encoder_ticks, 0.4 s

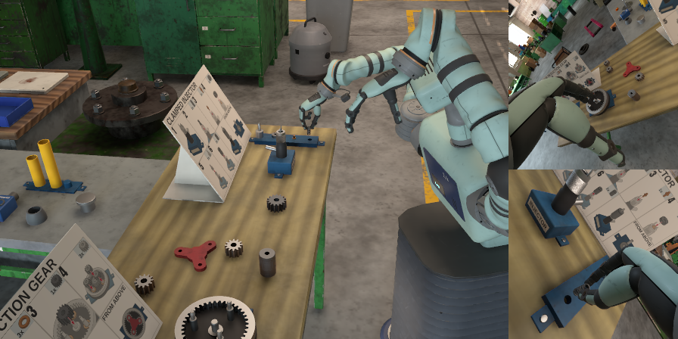R joints 105 144 -85 134 111 -57 35, 396 -451 67, 4 -1 -100, 100 -4 4, 2, tips 13 29 105, 13 50 106, 5 37 57. L joints 161 73 -74 94 163 -142 114, 424 171 393, 0 0 -100, -100 0 0, 81, tips 13 10 103, 18 -89 104, 3 -90 105. Torso joints 103. Base. Camera 780 1052 880, -11 -84 -53, -99 16 -5
3240,3684,1081,3569,3312,1403,2445,2,13,29,105,13,50,106,5,37,57,3877,2879,1206,3116,3903,434,3347,81,13,10,103,18,-89,104,3,-90,105,103,0,0,2048

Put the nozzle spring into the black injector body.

3219,3607,1291,3584,3293,1285,2724,0,14,34,103,14,43,104,5,37,57,3877,2879,1207,3115,3903,434,3347,81,13,10,103,18,-89,104,3,-90,105,102,0,0,2048
